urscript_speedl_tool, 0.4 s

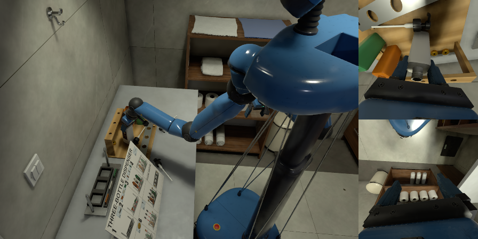R 473 1020 1179, -14 97 20, -97 -9 -22, 94. L -273 1035 1068, -35 91 23, -55 0 -83, 49. Base. Camera 1979, 2 67 74, 100 -2 0

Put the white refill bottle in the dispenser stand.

speedl(in_tool([0.000, 0.000, 0.000, 0.00, 0.00, 0.00]), a=5) # right
rq_move(0) # right
speedl(in_tool([-0.042, 0.010, -0.098, -0.08, 0.00, -0.18]), a=5) # left
rq_move(153) # left
set_base([0.000, 0.000, 0.000])
